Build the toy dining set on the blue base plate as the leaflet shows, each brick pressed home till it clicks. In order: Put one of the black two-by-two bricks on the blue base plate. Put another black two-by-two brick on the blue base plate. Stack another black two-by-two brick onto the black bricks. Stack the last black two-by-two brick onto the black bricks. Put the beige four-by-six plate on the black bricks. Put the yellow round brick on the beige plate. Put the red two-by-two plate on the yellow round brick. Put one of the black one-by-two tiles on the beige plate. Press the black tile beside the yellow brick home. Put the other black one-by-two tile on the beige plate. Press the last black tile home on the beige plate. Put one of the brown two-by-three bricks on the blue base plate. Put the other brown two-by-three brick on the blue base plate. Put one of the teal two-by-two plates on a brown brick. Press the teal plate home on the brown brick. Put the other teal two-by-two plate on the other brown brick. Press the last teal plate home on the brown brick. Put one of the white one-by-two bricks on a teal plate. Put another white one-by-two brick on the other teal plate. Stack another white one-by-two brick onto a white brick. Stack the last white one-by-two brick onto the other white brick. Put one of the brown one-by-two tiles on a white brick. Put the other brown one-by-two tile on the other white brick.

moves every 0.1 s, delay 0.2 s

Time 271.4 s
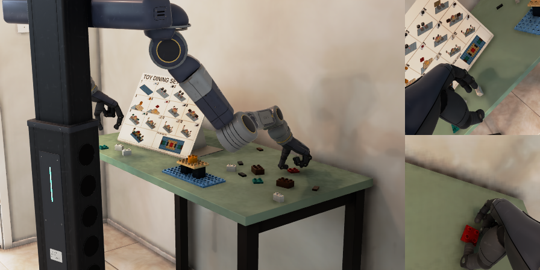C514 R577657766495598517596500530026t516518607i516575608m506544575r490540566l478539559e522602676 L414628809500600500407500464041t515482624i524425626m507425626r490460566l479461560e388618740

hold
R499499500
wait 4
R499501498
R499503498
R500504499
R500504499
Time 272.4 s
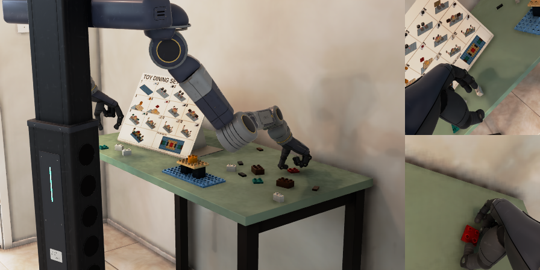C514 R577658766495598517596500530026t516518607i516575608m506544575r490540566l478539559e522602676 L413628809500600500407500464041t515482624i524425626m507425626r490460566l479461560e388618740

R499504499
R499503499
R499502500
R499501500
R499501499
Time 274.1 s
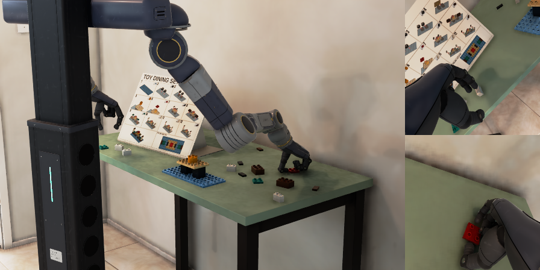C514 R577660766495598517595500530024t516520606i517574608m506544575r490540566l478539559e521602677 L413628809500600500407500464041t515482624i524425626m507425626r490460566l479461560e388618740

Ri500495500
Ri501495500
Rt500503500i501495500
Rt499500500i500499500m500500499
Rt500502499i500498499m500500497r500501498l501501498
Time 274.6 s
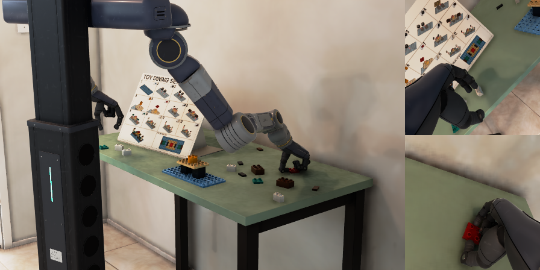C514 R577660766495598517595500530017t517523606i517567608m506544575r490540566l478539559e521602677 L413628809500600500407500464041t515482624i524425626m507425626r490460566l479461560e388618740

Rr500500497
Rt500504499i500496499m500500497r500500497l501500497
Rm500500497r500500497l500500498
Rm500500497r500500497l500500498
R499499500i501496498m500500497l500501498
R499496500
R499491499t500502499m500500498r500501498l500501498
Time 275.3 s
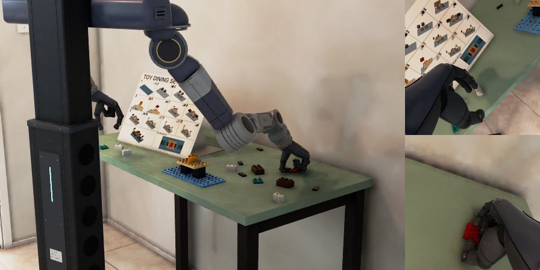C514 R577660766495598517595500530016t517525607i517567608m506544569r490540561l479540556e521602677 L413628809500600500407500464041t515482624i524425626m507425626r490460566l479461560e388618740

R497485499
R494480498500499500500
R483475497500498500500
R469473495500496500500
R460476494500495500500e488508486
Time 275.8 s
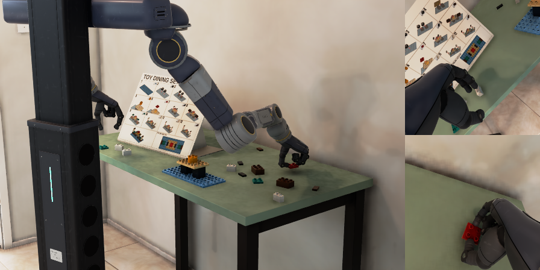C514 R576654765495598517595500530016t517525607i518567608m506544567r490541559l478541553e521602675 L414628809500600500407500464041t515482624i524425626m507425626r490460566l479461560e388618740

R454480493500494500500e485509487
R451484492499494500500e479511488
R450488493500494500500e476512490
R449491493500494501500
R449493492499493501500
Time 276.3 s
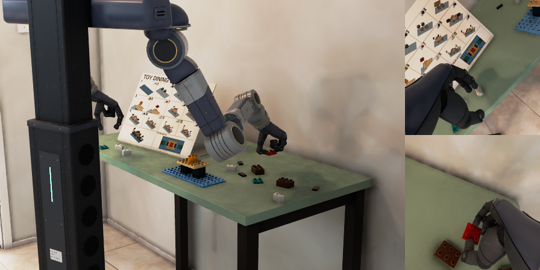C514 R554642762494599516592499539016t517525607i518567608m506544567r490541559l478541553e512608668 L413628809500600500407500464041t515482624i524425626m507425626r490460566l479461560e388618740

R449494492499493500500e470511492
R449495492500494500500e473508491
R449496492500494501500e484503488
R449497492500493501500e499497487
R449499492499493500500
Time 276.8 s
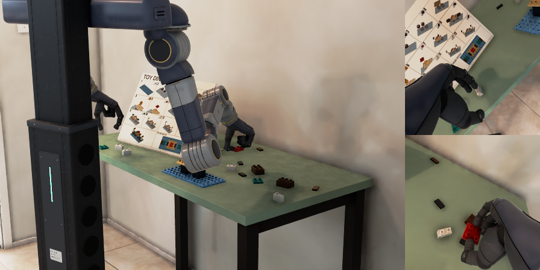C514 R525638759492599515587499550016t517525607i518567608m506544567r490541559l478541553e496614663 L413628809500600500407500464041t515482624i524425626m507425626r490460566l479461560e388618740

R450501491499494500500
R455502492500494501500e518493498
R463503494500495501500e518494503
R475504496
R486506497500498500500
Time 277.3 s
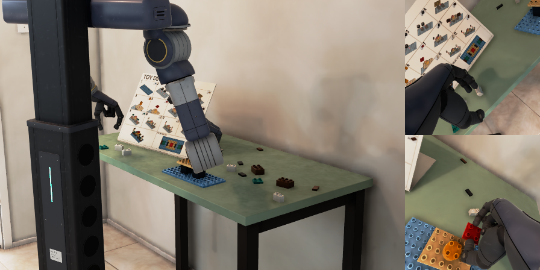C514 R498638755490598514580499560016t517525607i518567608m506544567r490541559l478541553e501611658 L413628809500600500407500464041t515482624i524425626m507425626r490460566l479461560e388618740

R494505498
hold
hold
R500499499
hold
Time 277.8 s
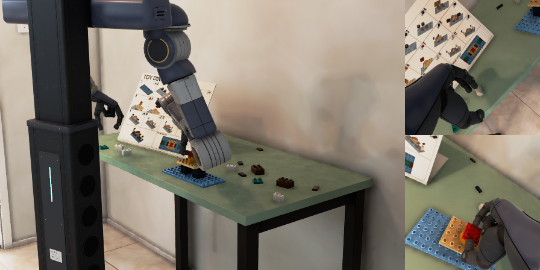C514 R491640754490598514578499563016t517525607i518567608m506544567r490541559l478541553e504610659 L413628809500600500407500464041t515482624i524425626m507425626r490460566l479461560e388618740

R500500499499500502500t500504498i501494498r500501500
R500500499498500506500t500507497i501491497m500501498r500501499
R501500499498500507500r500501498l500501499
R500501500499500504500t500508497m500501497l500501498
R499503500i502490496r500501498
R500503499
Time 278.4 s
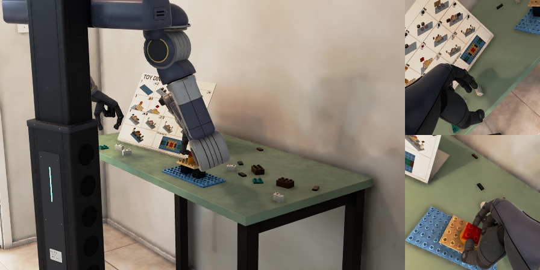C514 R491640754483598512578506562016t517525607i517567608m506545565r490542558l478541553e503611659 L413628809500600500407500464041t515482624i524425626m507425626r490460566l479461560e388618740

R500503499500500500500
R500505499
R499506499
R500507499
R500507499
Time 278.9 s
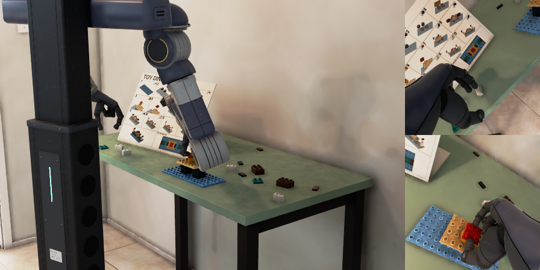C514 R491642754482598512578507562016t517525607i518567608m506545563r490543556l478542551e503610658 L413628809500600500407500464041t515482624i524425626m507425626r490460566l479461560e388618740

hold
R500504499
R500501499
R500500499
hold
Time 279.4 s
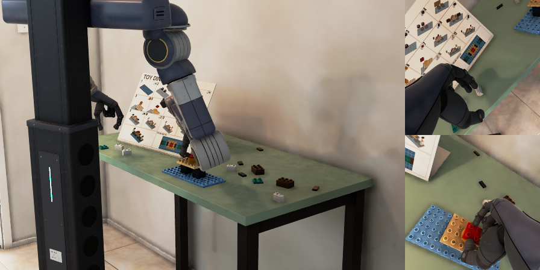C514 R491643754482598512578507562016t518525607i518567608m506545563r490543556l478542551e504610658 L413628809500600500407500464041t515482624i524425626m507425626r490460566l479461560e388618740

hold
R499500499t500507497i501492497
Rt500503499i500497499
Rt500499500i500501500
Rt500498500i500502500
Rt500496501i500503500
R500500499t500495500i500504500
Rt499496500i499506500m500499504r500498504l500500502
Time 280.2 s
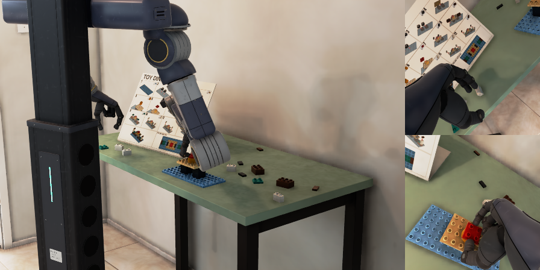C514 R490643754482598511578507562019t517523607i518569608m506545563r490543556l478542551e503610658 L413628809500600500407500464041t515482624i524425626m507425626r490460566l479461560e388618740

Rt499498499i499504499m500500506r500499504l501498505
Rm500500506r500497504l500499503
Rm500500506r500499505l501498505
R500499499t500499500i500501500m500499505r500499505
R500493500r500501503
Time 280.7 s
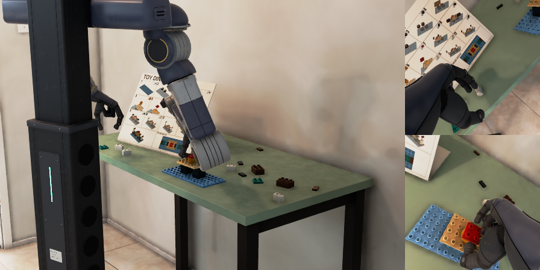C514 R491643754482598511578507562025t517519607i517574607m506545569r490540561l478540555e503610658 L413628809500600500407500464041t515482624i524425626m507425626r490460566l479461560e388618740

R502487502500498500500r500500502l500500502
R509489508500493500500m500500501
R517494515501488499500e494503506
R522497519501484499500e496503508
R524499521501483499500e505500512
